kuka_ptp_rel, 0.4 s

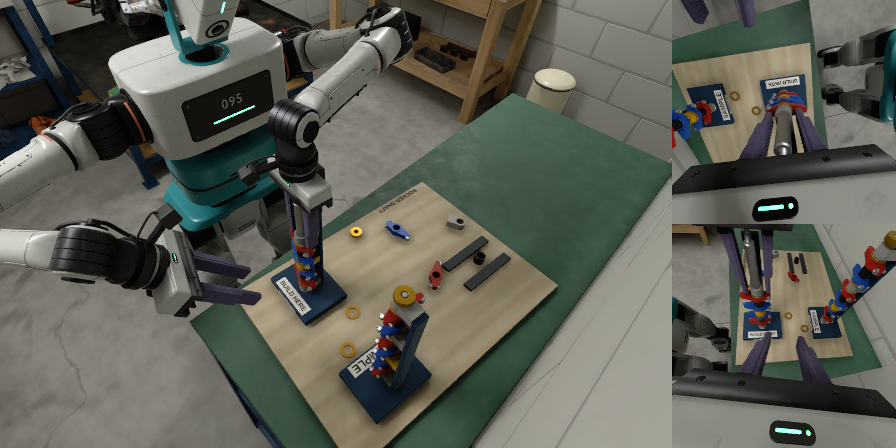R joints 103 70 -92 108 -57 65 -40, 461 -189 249, 17 64 -75, 97 -26 0, 47. L joints 116 6 -100 86 -64 85 -16, 420 -33 226, 1 0 -100, -100 5 -1, 42. Torso joints 380. Base. Camera 832 -311 835, -49 43 -76, 66 76 1

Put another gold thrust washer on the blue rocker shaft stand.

R: PTP_REL {A1 -3.30, A2 -9.07, A3 -1.00, A4 -7.13, A5 -0.89, A6 3.01, A7 -7.35}
R: GRIP(51.2)
L: PTP_REL {A1 1.43, A2 7.84, A3 0.13, A4 5.26, A5 0.30, A6 1.99, A7 -0.73}
